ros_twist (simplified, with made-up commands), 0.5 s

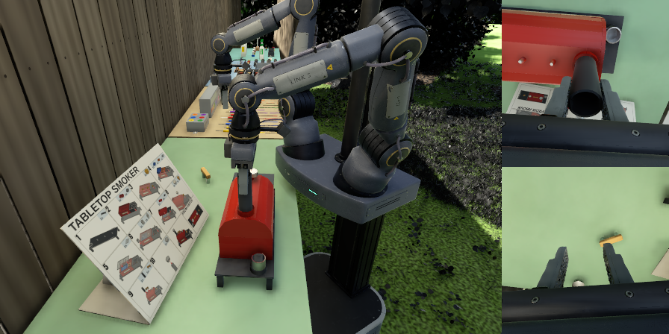R 270 -388 296, 0 0 -100, 34 94 0, 43. L 479 140 271, 2 -1 -100, 59 81 0, 34. Base. Camera 791 708 675, -44 -76 -48, -86 51 -1

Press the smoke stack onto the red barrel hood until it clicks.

right_twist: {linear: {x: 0.001, y: 0.000, z: 0.000}, angular: {x: 0.00, y: 0.00, z: 0.00}}
right_gripper: {position: 0.043}
left_twist: {linear: {x: 0.000, y: -0.001, z: 0.016}, angular: {x: 0.00, y: 0.00, z: 0.00}}
left_gripper: {position: 0.024}
cmd_vel: {linear: {x: 0.000, y: 0.000}, angular: {z: 0.000}}
